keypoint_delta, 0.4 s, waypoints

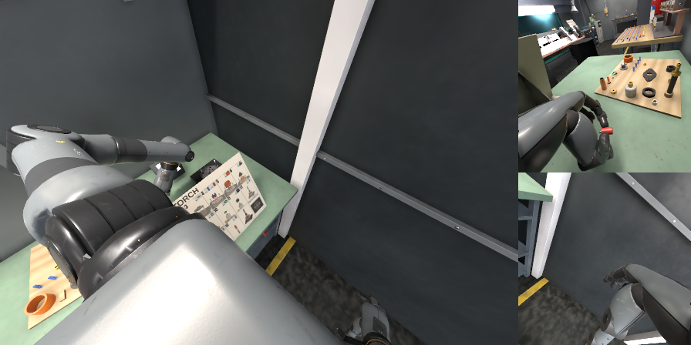R 307 713 -16, 0 100 1, 64 -1 77, 96, tips 17 -13 122, 29 106 123, 6 107 125, -18 107 121. L -429 647 407, -37 92 8, 4 -7 100, 1, tips 17 -32 107, 25 -55 109, 6 -44 68, -13 -41 60. Base. Head 40 52. Camera 1547, 0 78 62, 100 0 0

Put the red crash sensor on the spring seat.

R499500501500498498500500498t500500500i500500500m500500500r500500500 L499500499501500496501500505t501497499i500502499m500500499r500500499 B464500500
